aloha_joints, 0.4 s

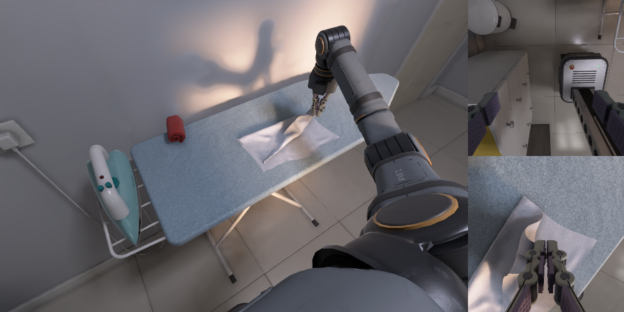R joints 31 52 72 37 -107 43, 486 -587 951, 0 -15 -99, -87 -49 8, 1. L joints 1 137 117 134 -71 19, 401 336 1133, 0 0 -100, 0 -100 0, 106. Torso joints 706. Camera 119 -41 1436, 54 -33 -77, -52 -85 0
[0.009, 2.392, 2.043, 2.339, -1.239, 0.333, 1.00, 0.547, 0.913, 1.263, 0.645, -1.875, 0.743, 0.01, 0.706]

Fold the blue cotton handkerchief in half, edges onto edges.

[0.006, 2.395, 2.042, 2.339, -1.237, 0.332, 1.00, 0.473, 1.038, 1.106, 0.905, -1.846, 0.471, 0.01, 0.706]
